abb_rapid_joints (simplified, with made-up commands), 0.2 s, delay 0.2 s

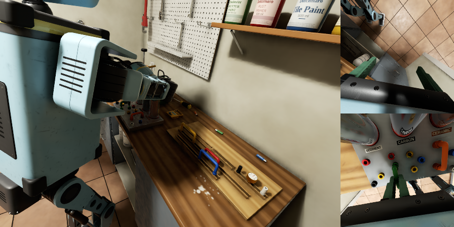R joints 80 11 -80 93 -110 97 112, 414 12 86, 0 0 -100, -53 -84 0, 10. L joints -12 69 41 134 86 -114 32, 253 447 198, 0 -1 -100, 0 100 -1, 110. Torso joints 502. Base. Camera -287 -562 538, 81 31 -50, 42 -90 12
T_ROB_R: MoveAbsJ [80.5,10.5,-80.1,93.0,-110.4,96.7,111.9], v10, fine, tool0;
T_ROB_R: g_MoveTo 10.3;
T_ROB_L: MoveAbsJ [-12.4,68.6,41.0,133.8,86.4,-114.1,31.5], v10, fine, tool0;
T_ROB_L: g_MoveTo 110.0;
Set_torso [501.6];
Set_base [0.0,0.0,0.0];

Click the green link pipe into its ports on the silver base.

T_ROB_R: MoveAbsJ [79.8,10.7,-80.7,92.7,-111.2,95.9,111.6], v30, fine, tool0;
T_ROB_R: g_MoveTo 0.3;
Set_base [0.0,-0.1,0.0];
